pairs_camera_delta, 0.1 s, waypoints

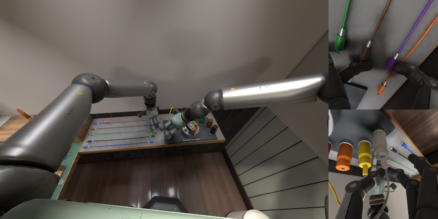R 29 94 647, -50 40 77, -57 52 -64, 0, tips 0 -4 143, 23 56 151, 0 12 147, -23 48 150. L -85 87 831, 0 68 73, -45 -65 61, 36, tips 0 28 129, 23 -101 131, 0 -26 130, -23 -102 129. Base. Camera 1513, 0 -69 -72

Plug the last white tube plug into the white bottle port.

R: position x=+4 y=+11 z=+9 rotation rx=-0.5 ry=+0.5 rz=-0.5 thumb thumb_x=+0 thumb_y=+18 thumb_z=-10 index index_x=+0 index_y=+0 index_z=+0 middle middle_x=+0 middle_y=-35 middle_z=-20 ring ring_x=+0 ring_y=+0 ring_z=+0 | L: position x=+0 y=+2 z=+1 rotation rx=-0.8 ry=-0.3 rz=-0.4 grip=+1 thumb thumb_x=+0 thumb_y=-1 thumb_z=+1 index index_x=+0 index_y=-3 index_z=-3 middle middle_x=+0 middle_y=-1 middle_z=-1 ring ring_x=+0 ring_y=+1 ring_z=+1 | base forward=+0 left=+1 turn_left=+0.0
